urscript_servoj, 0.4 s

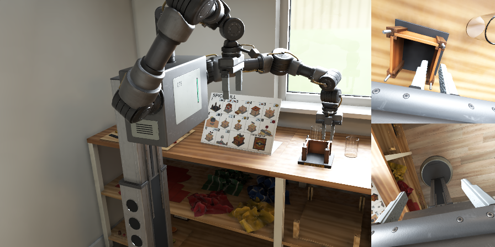R joints 141 7 -89 119 -66 47 -147, 317 -19 468, 0 0 -100, 0 -100 0, 110. L joints 95 46 -122 58 -67 17 16, 582 537 122, 0 0 -100, 100 2 0, 24. Torso joints 829. Base. Camera 725 -1100 755, -46 83 -33, 88 47 -6
servoj([2.4686, 0.1229, -1.5591, 2.0696, -1.1463, 0.8203, -2.5728]) # right
rq_move(0) # right
servoj([1.6511, 0.8006, -2.1208, 1.0073, -1.1704, 0.3007, 0.2782]) # left
rq_move(200) # left
set_torso([0.829])
set_base([0.000, 0.000, 0.0000])

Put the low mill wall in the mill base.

servoj([2.4689, 0.1256, -1.5588, 2.0713, -1.1464, 0.8206, -2.5734]) # right
servoj([1.7075, 1.0095, -2.1377, 1.0331, -1.2124, 0.2912, 0.2316]) # left
set_base([0.000, 0.000, 0.0001])
